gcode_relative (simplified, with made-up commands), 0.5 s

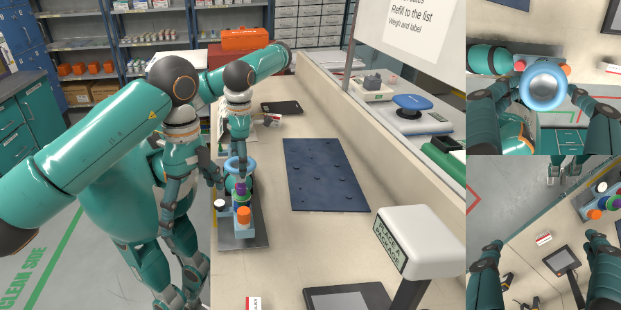R 384 -214 325, 0 0 -100, 0 100 0, 126, tips 0 -75 146, 12 74 147, -12 74 147. L 340 39 249, 2 -4 -100, 59 -81 4, 70, tips 0 46 146, 12 -41 146, -12 -42 146. Base. Camera 671 -517 694, -45 71 -54, 86 51 -5

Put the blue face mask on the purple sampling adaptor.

T2 G91 G1 X-0.1 Y-0.4 Z-14.6 A-0.2 B0.1 C-0.1 S55.1
